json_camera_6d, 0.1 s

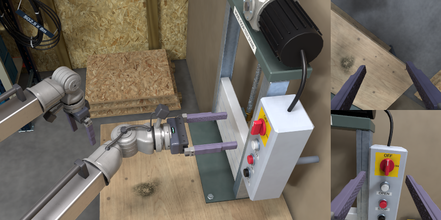R 144 47 785, 99 -10 8, 13 72 -68, 80. L -268 80 1085, 1 68 73, -77 -46 44, 80. Camera 1078, -1 -68 -73
{"right": {"position": [0.144, 0.047, 0.785], "rotation": [-0.010, -0.682, -0.731, 0.127, 0.724, -0.678], "gripper": 0.080}, "left": {"position": [-0.268, 0.080, 1.085], "rotation": [-0.639, 0.570, -0.516, -0.769, -0.463, 0.441], "gripper": 0.080}}

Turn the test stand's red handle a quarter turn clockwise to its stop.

{"right": {"position": [0.158, 0.047, 0.785], "rotation": [-0.008, -0.681, -0.732, 0.126, 0.726, -0.676], "gripper": 0.040}, "left": {"position": [-0.268, 0.080, 1.086], "rotation": [-0.640, 0.570, -0.516, -0.769, -0.463, 0.441], "gripper": 0.080}}
